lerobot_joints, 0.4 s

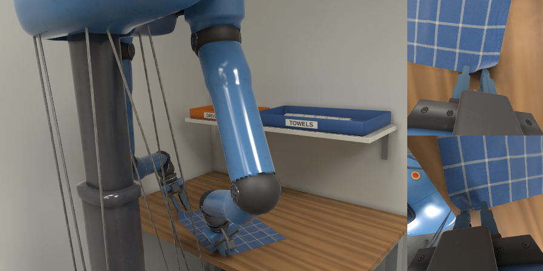R joints -62 -39 110 -21 -52 -1, 216 -95 27, 42 18 -89, 88 -32 35, 22. L joints 28 -12 95 24 -90 -142, 344 254 26, 10 -40 -91, -91 33 -24, 22. Torso joints 764. Camera -565 -805 623, 69 69 -20, 70 -71 -5
{"right_j1.pos": -62.1, "right_j2.pos": -38.8, "right_j3.pos": 110.3, "right_j4.pos": -21.2, "right_j5.pos": -51.9, "right_j6.pos": -0.8, "right_grip.pos": 23, "left_j1.pos": 27.9, "left_j2.pos": -11.6, "left_j3.pos": 94.7, "left_j4.pos": 23.6, "left_j5.pos": -89.5, "left_j6.pos": -141.9, "left_grip.pos": 23, "t1.pos": 763.6}

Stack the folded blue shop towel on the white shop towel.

{"right_j1.pos": -62.7, "right_j2.pos": -41.7, "right_j3.pos": 113.0, "right_j4.pos": -21.4, "right_j5.pos": -51.8, "right_j6.pos": -0.2, "right_grip.pos": 26, "left_j1.pos": 30.6, "left_j2.pos": -10.2, "left_j3.pos": 95.3, "left_j4.pos": 23.1, "left_j5.pos": -92.4, "left_j6.pos": -143.2, "left_grip.pos": 27, "t1.pos": 763.7}
